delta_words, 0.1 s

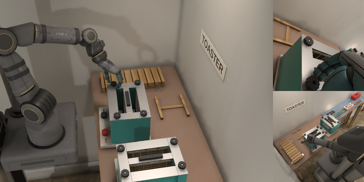R -92 838 1023, -1 100 0, 86 1 -51, 32, tips 13 17 104, 18 62 105, 3 61 105. Base. Camera 1009, 0 65 76, 100 0 0

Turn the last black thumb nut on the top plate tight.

R up 1 away 1 ccw 38 tipright 1 open 1t500499500i500500500m500500500 B500500500
